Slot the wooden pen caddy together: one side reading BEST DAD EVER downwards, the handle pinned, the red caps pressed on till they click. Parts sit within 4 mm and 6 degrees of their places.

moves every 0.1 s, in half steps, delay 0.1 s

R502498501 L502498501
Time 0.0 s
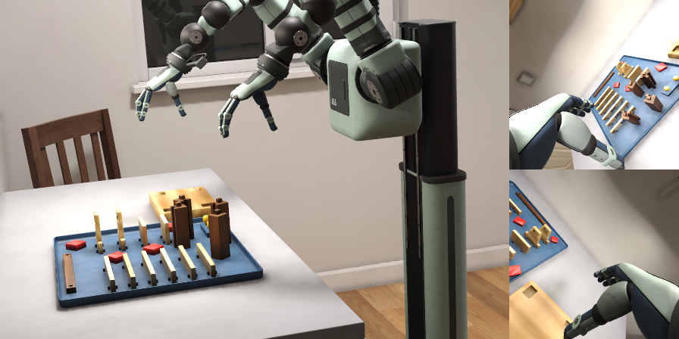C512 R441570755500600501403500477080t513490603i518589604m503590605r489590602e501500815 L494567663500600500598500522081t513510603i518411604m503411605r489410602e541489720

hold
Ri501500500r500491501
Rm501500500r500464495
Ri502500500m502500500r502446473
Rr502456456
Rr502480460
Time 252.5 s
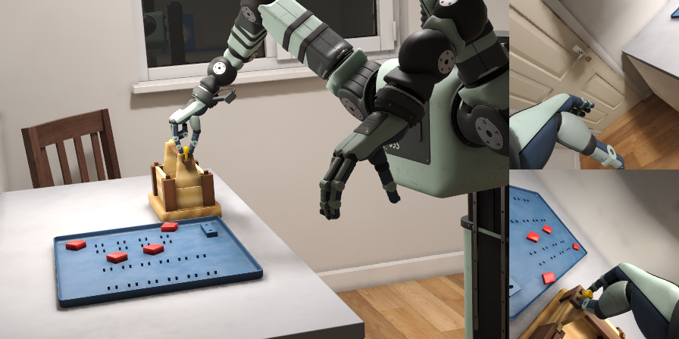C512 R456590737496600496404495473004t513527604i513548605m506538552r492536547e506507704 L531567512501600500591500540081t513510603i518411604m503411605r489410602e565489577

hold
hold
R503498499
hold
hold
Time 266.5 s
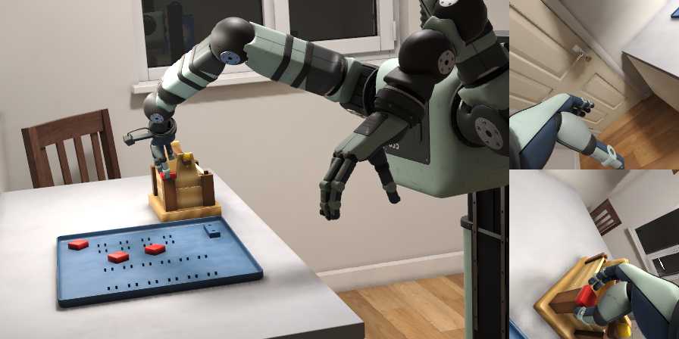C512 R443602738515598509474495596042t513512605i520567606m505566605r492534555e491522664 L531567512501600500591500540081t513510603i518411604m503411605r489410602e566489577

R502476504
R501480510
R498488522
R496496533
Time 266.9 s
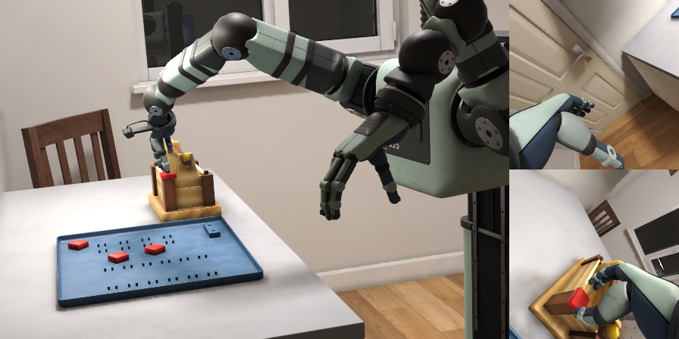C512 R443597740515598509474495596042t513512605i520567606m505566605r492534555e492521666 L531567512501600500591500540081t513510603i518411604m503411605r489410602e566489577

R499504528
R501506517
R500508507
R502512501
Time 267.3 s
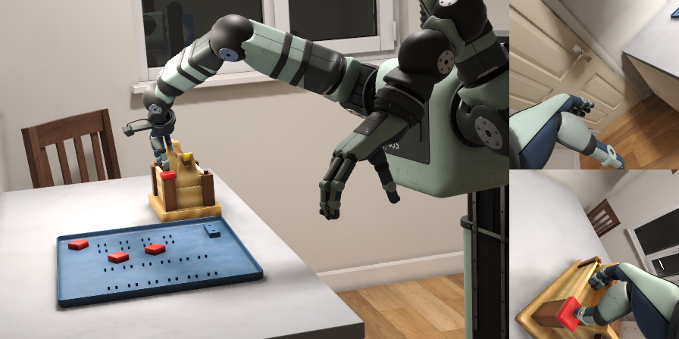C512 R442599745515598509474495596042t513512605i520567606m505566605r492534555e490522670 L531567512501600500591500540081t513510603i518411604m503411605r489410602e566489577

R504514498e493518496
R504522498
R503528499
R503532502
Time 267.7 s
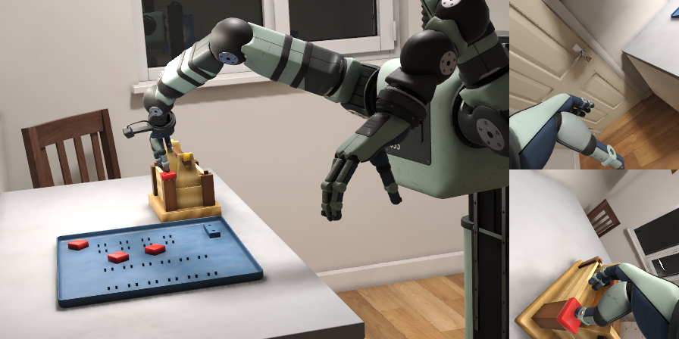C512 R442599745514599510474494596040t511513604i520567606m505566605r492534555e490524670 L531567511500600500591500540081t513510603i518411604m503411605r489410602e566489577

R503534502
Rt503498501
Rt504497501
Rt505497501
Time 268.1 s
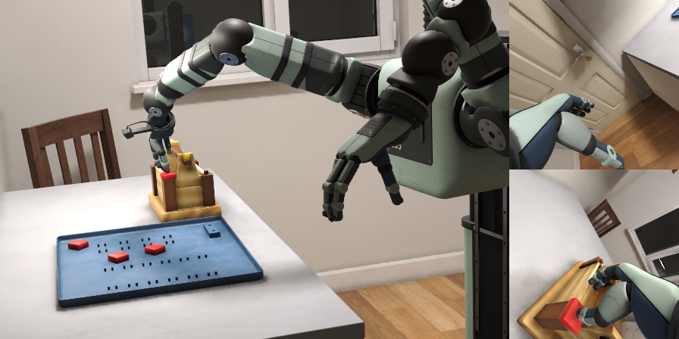C512 R441600745514599509474495596040t510514604i520567606m505566605r492534555e489524671 L531567511500600500591500540081t513510603i518411604m503411605r489410602e565489577

Rt506497501
R508536502
R506538501t507497501
Rt507497502
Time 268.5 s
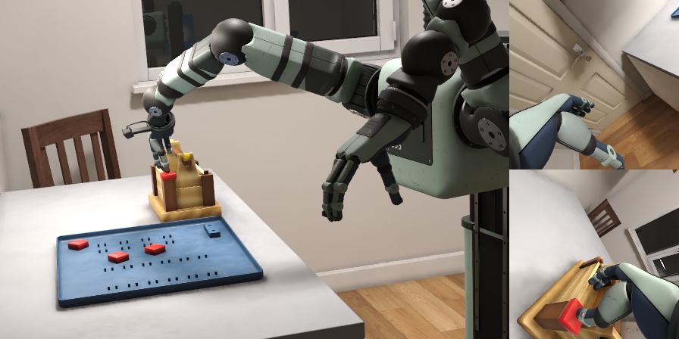C512 R441600745514599509474495596041t510513603i520567606m505566605r492534555e489524671 L531567511500600500591500540081t513510603i518411604m503411605r489410602e565489577

Rt508496502
hold
Rt509496502
R506536501
R506520501
R506502501t509496501
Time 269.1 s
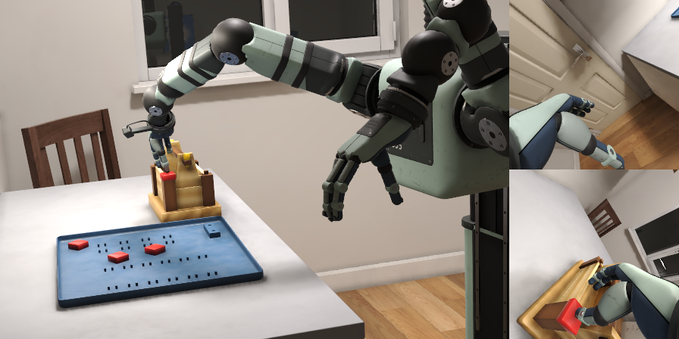C512 R442599745514599508474496596041t512513605i520567606m505566605r492534555e490524671 L531567511500600500591500540081t513510603i518411604m503411605r489410602e565489577

R504492500
R503486495t505497500
R506488478t500499499
R510496464t495502499
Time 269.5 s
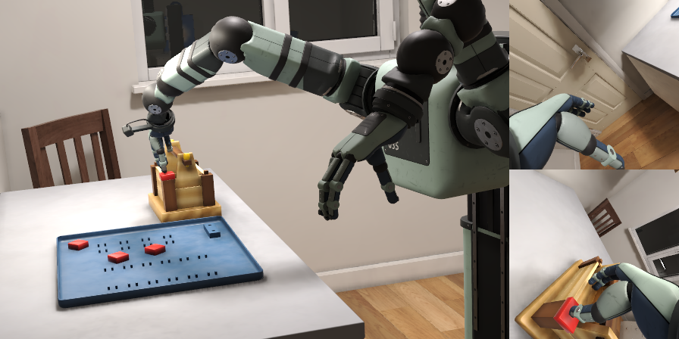C512 R442598744515598509474495596045t520509606i520567606m505566605r492534555e491522668 L530567512501600500591500540081t513510603i518411604m503411605r489410602e566489577

R508506467501502498500t494503499
R505514480t495502499
R504518490
R503516499
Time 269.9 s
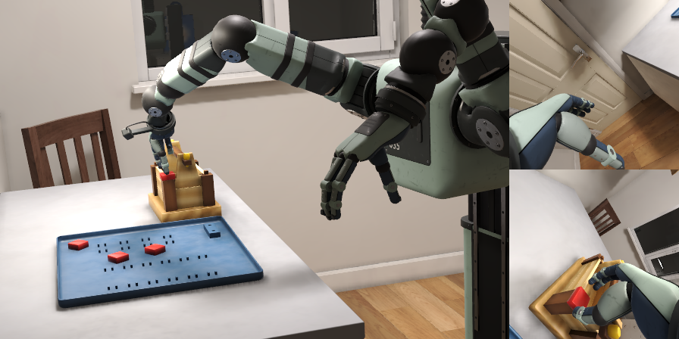C512 R443600738516598509474495596042t514512604i520567606m505566605r492534555e491523664 L531567512501600500591500540081t513510603i518411604m503411605r489410602e566489577

R503512499
R503508499
hold
hold
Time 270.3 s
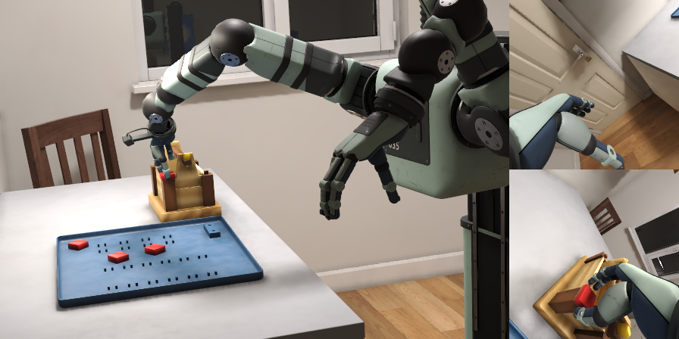C512 R443603738516598509474495597042t513512604i520567606m505566605r492534555e491524665 L531567512501600500591500540081t513510603i518411604m503411605r489410602e566489577

hold
Rt500503500i500496500m500497500
R503500499t500505500i500495500m500495500
Ri500495500
Rt499504500i500494499m500495500
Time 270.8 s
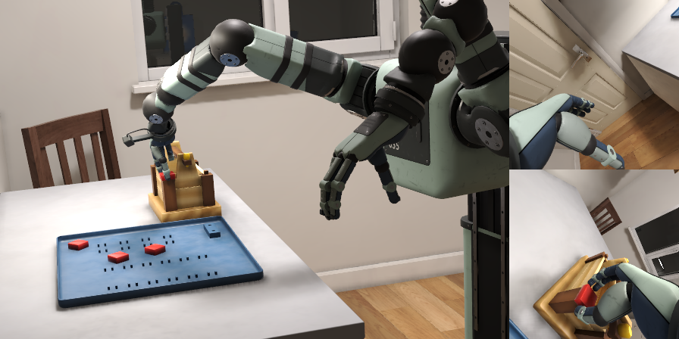C512 R443603738516598509474495597034t513515604i520562606m505562605r492534555e491524665 L531567512501600500591500540081t513510603i518411604m503411605r489410602e566489577

Rt499504500i500494500m500495500
Ri500495500
Rt500499500i500501500
Rt501507499i500498499m500498499
R501496498t501515497i499494498m500495498r500500498
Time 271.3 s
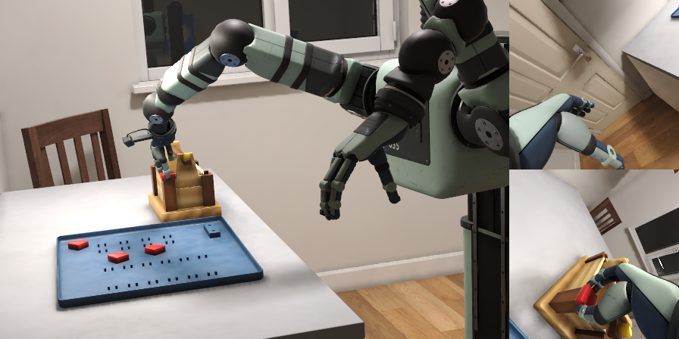C512 R443603738516598509474495597030t512516604i520559605m505559605r492534555e491524665 L531567512501600500591500540081t513510603i518411604m503411605r489410602e566489577

R501492498t502521495i499491498m500492497
R502488501i499491498m500491497r500500497
R503486502i499489498m500490497
R503488499i499489497r500500498
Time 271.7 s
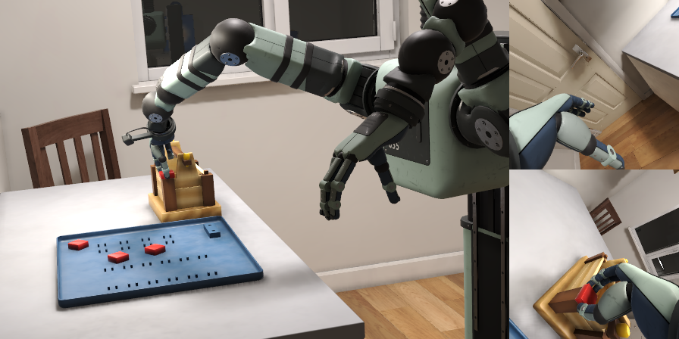C512 R443601738516598509474495596027t513519604i520558605m505558605r492534553e491523665 L531567512501600500591500540081t513510603i518411604m503411605r489410602e566489577

R503492499r500500498
Rt501519495i499490497r500500498
hold
Rr500500498
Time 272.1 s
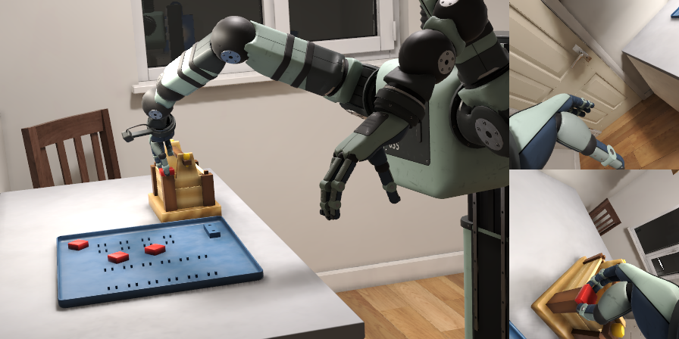C512 R443600738516598509474495597027t513518604i520557605m505558605r492534549e491522665 L531567512501600500591500540081t513510603i518411604m503411605r489410602e566489577

R503498499
hold
Rt502520495r500501499
hold
R503502499
R503506499
R503510499r500501499
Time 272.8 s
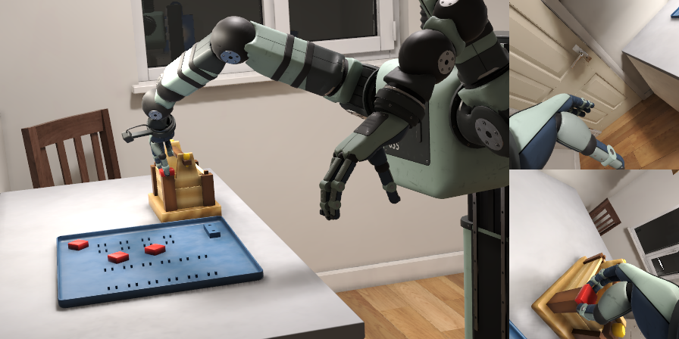C512 R443601738516598509474495597027t513518604i520557605m505558605r492535548e491523665 L531567512501600500591500540081t513510603i518411604m503411605r489410602e566489577

R502510501
R502508501
R503504499
R503502499
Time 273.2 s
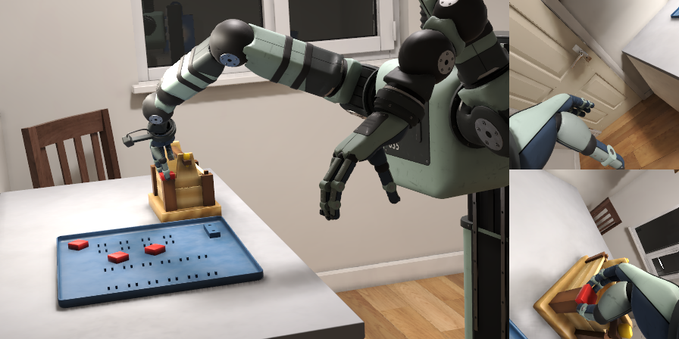C512 R443603738516598509474495597027t513518604i520557605m505558605r492536547e491524665 L531567512501600500591500540081t513510603i518411604m503411605r489410602e566489577

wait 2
Rt502519495i499491498
Rt501509498i500496499m500496499
Rt500499500i500501500m500500501
Rm500501500
Ri500501500
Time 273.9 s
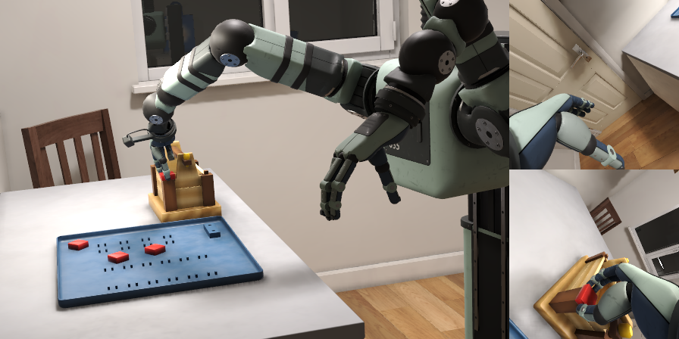C512 R443603738516598509474495597030t512516604i520558605m505559606r492536547e490524665 L531567512501600500591500540081t513510603i518411604m503411605r489410602e566489577

Rt501500500i500501500m500501499
Rt500499500i500502500m500502500
Rt500495500i500506500m500506500r500500501
R503498499t500494500i500507500m500507500r500499504
Rt500496500m500505500r500498505
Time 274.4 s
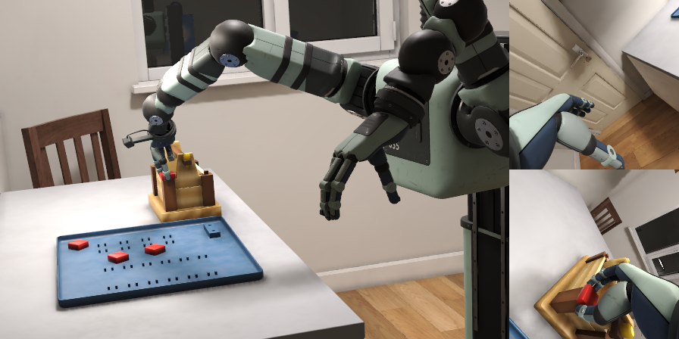C512 R443603738516598509474495597036t512514604i520563605m505563605r492536548e490524665 L531567512501600500591500540081t513510603i518411604m503411605r489410602e566489577

Rt500499500r500498505
Rt500501500r500499504
Rr500500503
hold
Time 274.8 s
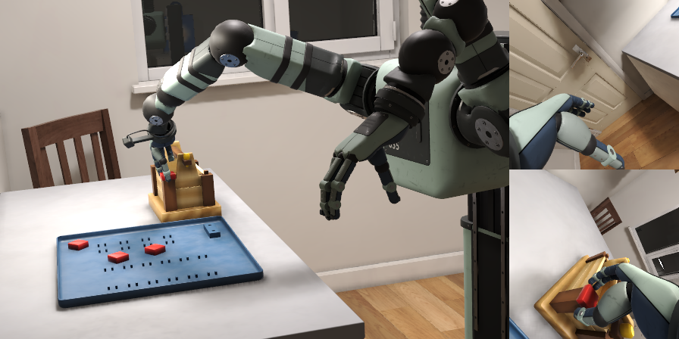C512 R443603738516598509474495597042t512512604i520566605m505566605r492534554e490524665 L531567512501600500591500540081t513510603i518411604m503411605r489410602e566489577

hold
R503486499t500499500i500501500m500501500r500500501
R502474497
R496468479499494502500m500501500
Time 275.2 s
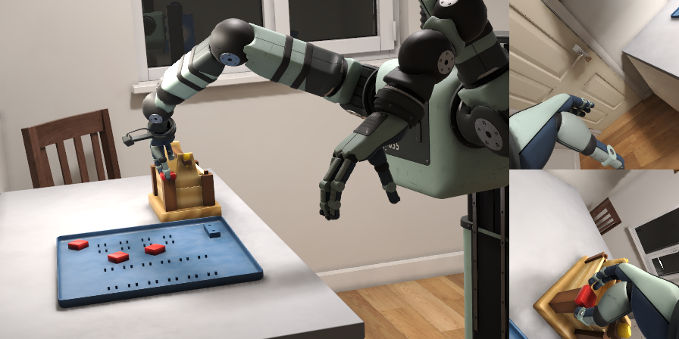C512 R443601738516598509474495596043t512511604i520567605m505567605r492534555e491523664 L531567512501600500591500540081t513510603i518411604m503411605r489410602e566489577

R490466454498490503500
R484474427497486505500
R479486405497480505500
R475496395496478507500e523496444
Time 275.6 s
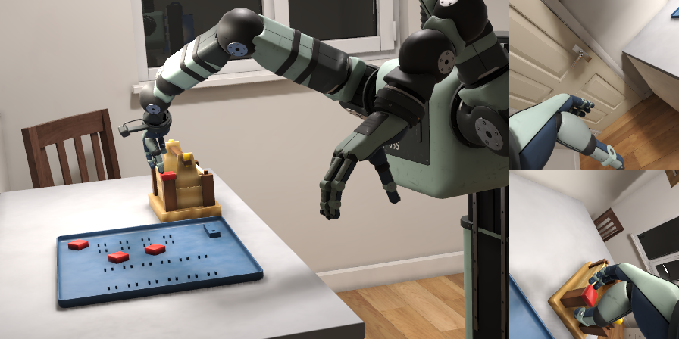C512 R439596723512599509464496593043t512511604i520567605m505567605r492534555e496518656 L531567512501600500591500540081t513510603i518411604m503411605r489410602e566489577

R473506392494478506500e521502447
R473514394492478505500e517506457
R472518396494476506500
R474524397494476506500
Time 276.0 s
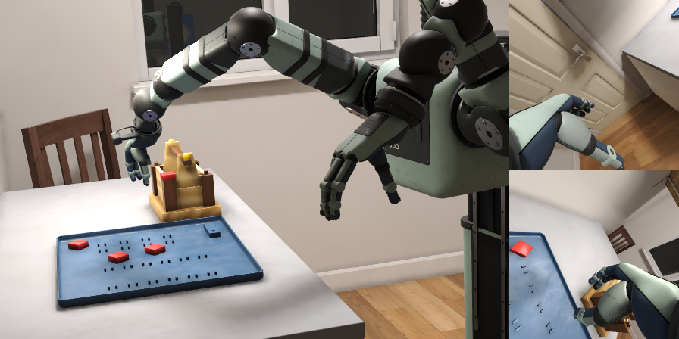C512 R431598700506600506448498585043t512511604i520567605m505567605r492534555e501519645 L531567512501600500591500540081t513510603i518411604m503411605r489410602e566489577

R475530395492478505500
R477538404493480503500
R475546410493480503500
R480550425495484504500
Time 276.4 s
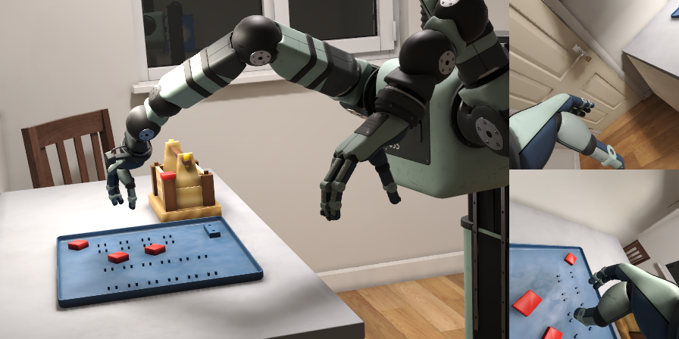C512 R425607678502600502435500576043t512511604i520567605m505567605r492534556e502523639 L531567511501600500591500540081t513510603i518411604m503411605r489410602e566489577

R485552439495486504500
R491552461496490502500
R497546482
R500534493
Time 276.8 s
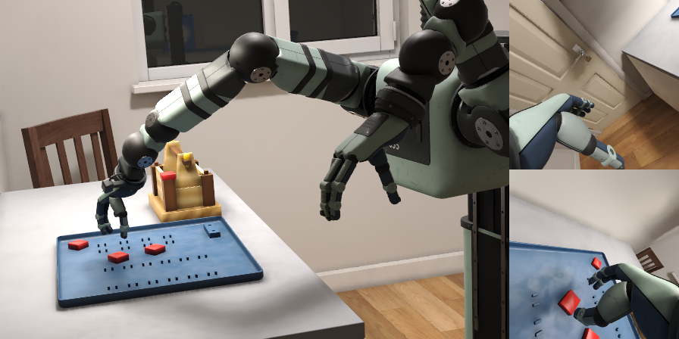C512 R422618668500600500429500571043t512511604i520567605m505567605r492534556e500531637 L531567511501600500591500540081t513510603i518411604m503411605r489410602e566489577

R501522498
R502510501
hold
hold
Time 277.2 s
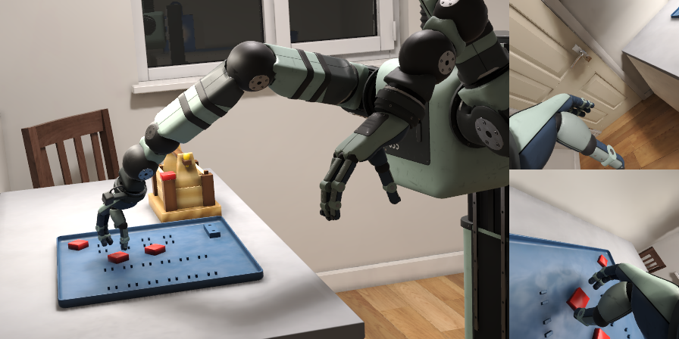C512 R422621668500600500430500571043t512511604i520567605m505567605r492534556e499533637 L531567511500600500591500540081t513510603i518411604m503411605r489410602e566489577

hold
hold
R502498504
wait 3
R502508504500502500500
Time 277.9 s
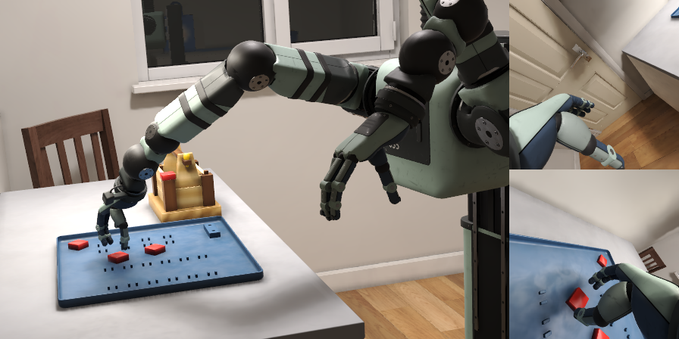C512 R422621668500600500430500571043t512511604i520567605m505567605r492534556e499533637 L531567511501600500591500540081t513510603i518411604m503411605r489410602e566489577

R503516507502504501500
R504520505
R502522501
R502518501
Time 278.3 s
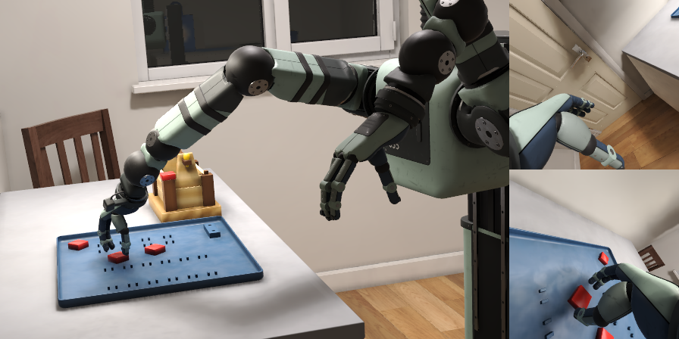C512 R422626669500600501431499572043t512511604i520567605m505567605r492534556e498536637 L531567511501600500591500540081t513510603i518411604m503411605r489410602e566489577

R502510501
R502504501
hold
hold
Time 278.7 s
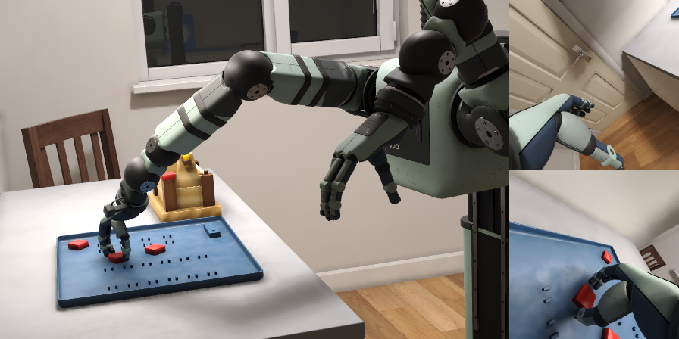C512 R422627669500600501431499572043t512511604i520567605m505567605r492534556e498537637 L531567511501600500591500540081t513510603i518411604m503411605r489410602e566489577

R502500501t500502500i500498500m500498500
R502502501t500505500i500495500m500495500
Rt500505500
Rt500505500i500495500m500495500
Rt500504500i500495500m500495500
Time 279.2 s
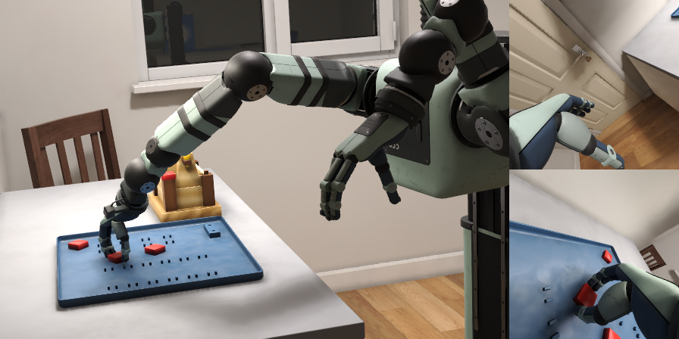C512 R422628669500600501431499572034t512516604i520562605m505562605r492534556e497537637 L531567511501600500591500540081t513510603i518411604m503411605r489410602e566489577

Rt500504500i500495500m500495500
Rt500504500i500495500m500495500
Rt500503500i500499500m500499500
R502496501t501511498i499496499m500496498r500500498
R502486501t502519495i499493498m500493497
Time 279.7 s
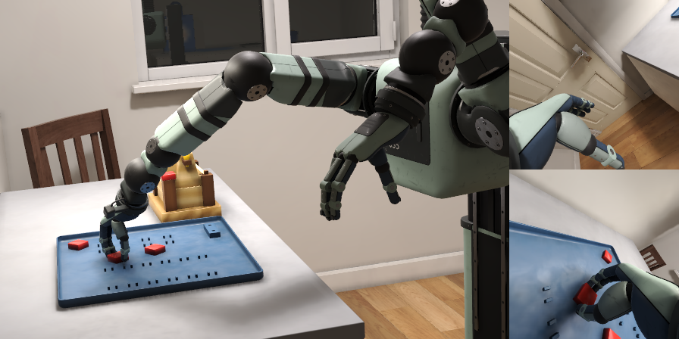C512 R422628669500600501431499572029t512517605i520559606m505559606r492534555e497537637 L531567511501600500591500540081t513510603i518411604m503411605r489410602e566489577

R502472504t502520494i499491497m499491496r500500497
R504450509500502500500t502521494i499489497m499489497e511474497
R506432518500504500500r500500498
R507416535502506501500r500500498
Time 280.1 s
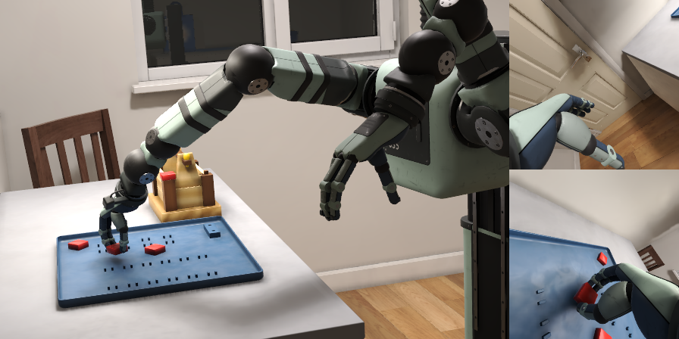C512 R422619670500600501432499573027t513519604i520559605m505558605r492534552e500531637 L531567511501600500591500540081t513510603i518411604m503411605r489410602e566489577

R511406551502510501500t501520494r500500498
R516406566499512502500
R521410576500512500500m500490496r500500498
R524416583500514500500
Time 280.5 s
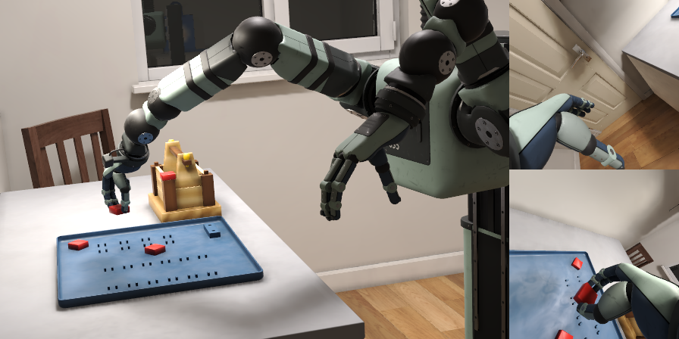C512 R425600682499600501437498578027t513519604i520558605m505558605r492534550e504517641 L531567511501600500591500540081t513510603i518411604m503411605r489410602e566489577

R529424586500514500500
R536430590500516500500r500501498e512464526
R541436591500516500500
R547442592502516501500
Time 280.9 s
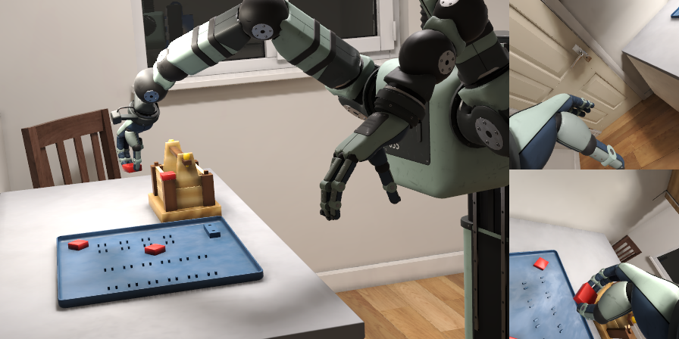C512 R433584701499600501447499585026t513519604i520558605m505558605r492534548e507508648 L531567512501600500591500540081t513510603i518411604m503411605r489410602e566489577

R553452593502516501500
R559460595502516501500r500501499
R565470594500516500500
R570486592500518500500
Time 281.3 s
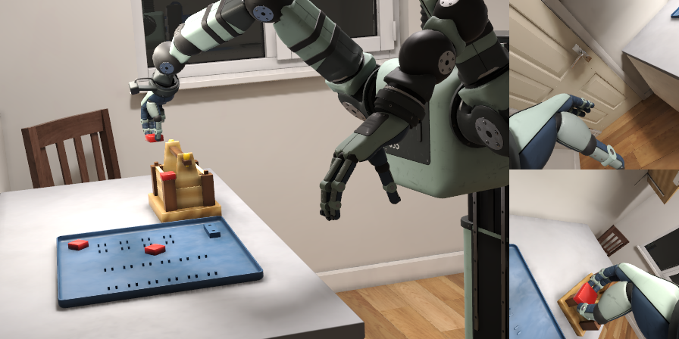C512 R445574722499600502457498590026t513519604i520558605m505558605r492535547e510501656 L531567512501600500591500540081t513510603i518411604m503411605r489410602e566489577

R573504587502518501500
R571532579502516501500e487502529
R563558562500512500500e475514529
R545574542500508500500e465524526
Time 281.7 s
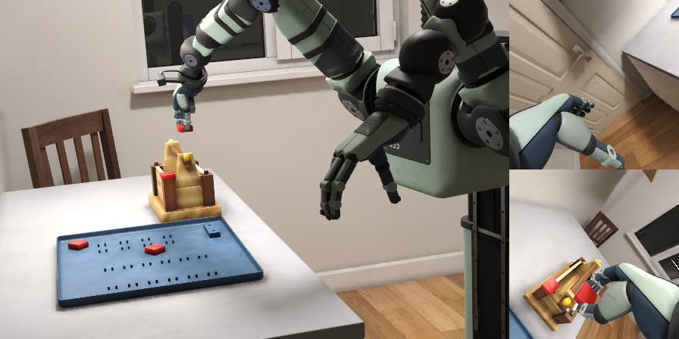C512 R460578740499600502469498595026t513519604i520558605m505558605r492536547e508501663 L531567512500600500591500540081t513510603i518411604m503411605r489410602e566489577

R528578524502506501500
R514570511
R509556505500502500500
R506538501
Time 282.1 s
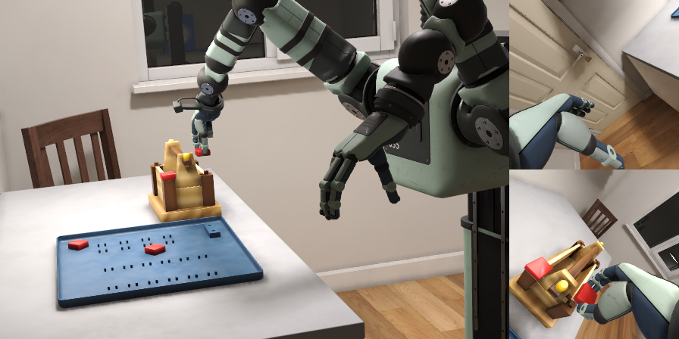C512 R466594744499600503472497596026t513519604i520558605m505558605r492536547e501507668 L530567512501600500591500540081t513510603i518411604m503411605r489410602e565489577

R503524499
R503510499
hold
hold
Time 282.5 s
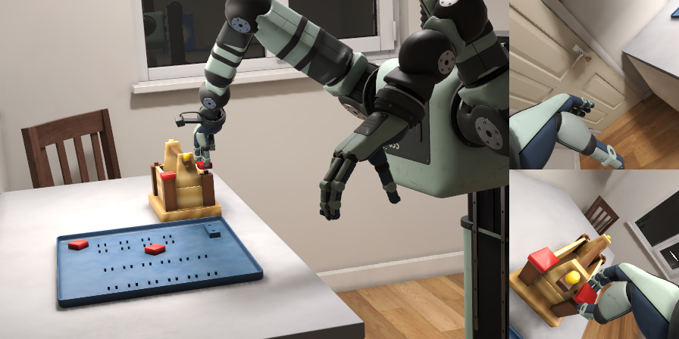C512 R466599745499600503473497596026t513519604i520558605m505558605r492536547e499509668 L531567512501600500591500540081t513510603i518411604m503411605r489410602e565489577

hold
hold
R502498497
hold
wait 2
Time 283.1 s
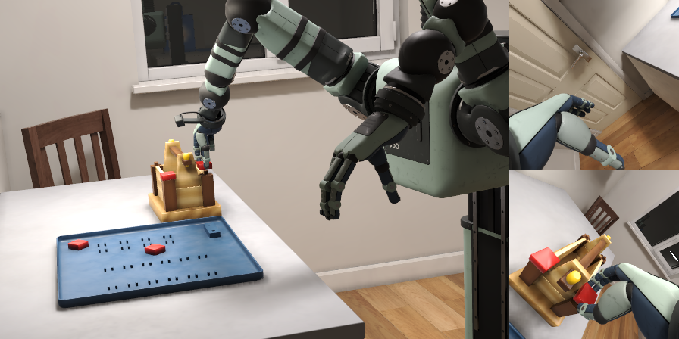C512 R466599744499600503473497596026t513519604i520558605m505558605r492536547e499509668 L531567512501600500591500540081t513510603i518411604m503411605r489410602e565489577

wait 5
R503500499503498499500
R504502500504496498500
R504504500
R504504500501500498500
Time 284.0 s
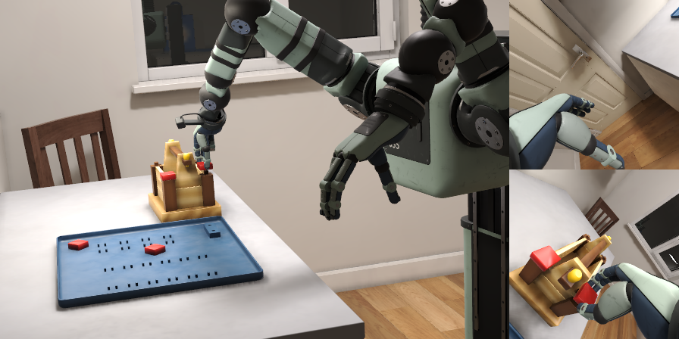C512 R466600744500600504471496596026t513519604i520558605m505558605r492536547e499509667 L531567512501600500591500540081t513510603i518411604m503411605r489410602e565489577

R503504502
R503506502
R502506501
R503504499
